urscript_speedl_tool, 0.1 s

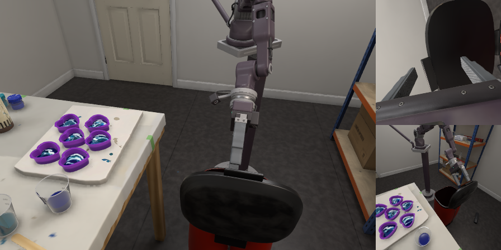R 116 438 449, -18 60 -78, 13 80 59, 98. Camera 1331, 0 58 81, 100 0 0

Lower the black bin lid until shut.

speedl(in_tool([0.000, 0.012, 0.094, 0.01, -0.01, 0.05]), a=5)
rq_move(28)
